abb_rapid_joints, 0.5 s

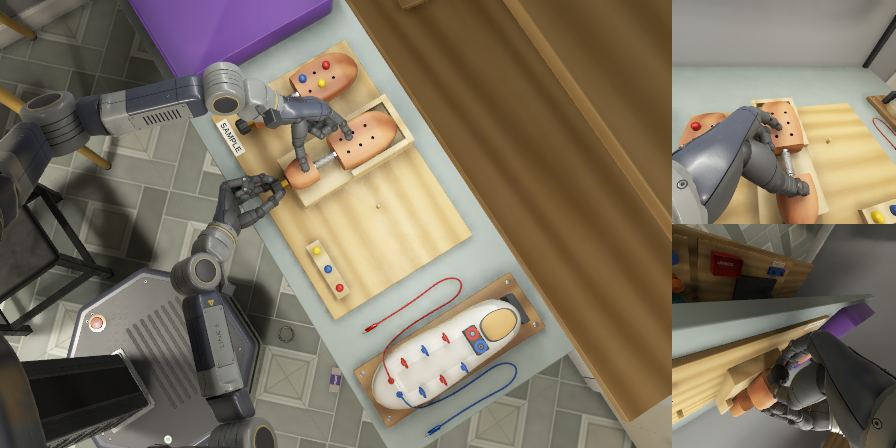R joints 17 27 -87 91 -22 -48 -55, 487 93 65, 99 -5 -16, -5 83 -56, 24, tips 15 28 124, 24 68 126, 6 66 125, -10 42 56, -22 41 51. L joints 40 48 -66 74 62 -50 34, 610 94 101, -3 -66 -75, -100 -4 8, 61, tips 19 5 124, 14 -98 125, 6 -44 74, -10 -40 66, -21 -39 60. Torso joints 574. Base. Camera 421 -196 1329, 10 13 -99, 83 -56 1
T_ROB_R: MoveAbsJ [17.0,26.7,-87.1,90.7,-22.5,-48.0,-54.9], vmax, fine, tool0;
T_ROB_R: g_MoveTo 24.3;
T_ROB_R: Set_thumb [14.5,27.6,124.3];
T_ROB_R: Set_index [24.0,67.6,125.7];
T_ROB_R: Set_middle [6.2,66.2,124.9];
T_ROB_R: Set_ring [-9.8,41.8,56.4];
T_ROB_R: Set_little [-21.8,41.3,51.0];
T_ROB_L: MoveAbsJ [39.9,47.8,-65.9,74.3,62.2,-49.7,34.3], vmax, fine, tool0;
T_ROB_L: g_MoveTo 61.0;
T_ROB_L: Set_thumb [19.1,5.3,124.3];
T_ROB_L: Set_index [14.5,-97.6,124.8];
T_ROB_L: Set_middle [6.1,-43.9,74.0];
T_ROB_L: Set_ring [-9.9,-40.2,66.1];
T_ROB_L: Set_little [-21.5,-38.9,59.8];
Set_torso [573.6];
Set_base [0.0,0.0,0.0];

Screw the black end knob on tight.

T_ROB_R: MoveAbsJ [18.5,25.3,-87.3,90.3,-24.4,-44.8,-52.9], vmax, fine, tool0;
T_ROB_R: g_MoveTo 10.0;
T_ROB_R: Set_thumb [17.5,33.6,123.3];
T_ROB_R: Set_index [23.0,62.3,123.9];
T_ROB_R: Set_middle [6.2,64.8,124.2];
T_ROB_R: Set_ring [-10.4,42.2,57.0];
T_ROB_R: Set_little [-21.8,41.4,52.0];
T_ROB_L: MoveAbsJ [40.0,46.2,-66.8,73.4,60.7,-47.4,32.1], vmax, fine, tool0;
T_ROB_L: g_MoveTo 45.6;
T_ROB_L: Set_thumb [-6.7,-13.7,122.3];
T_ROB_L: Set_index [12.9,-98.2,124.5];
T_ROB_L: Set_middle [6.1,-43.9,74.1];
T_ROB_L: Set_ring [-9.9,-40.4,66.1];
T_ROB_L: Set_little [-21.1,-39.1,59.8];
Set_torso [572.5];
Set_base [0.0,-0.1,0.0];
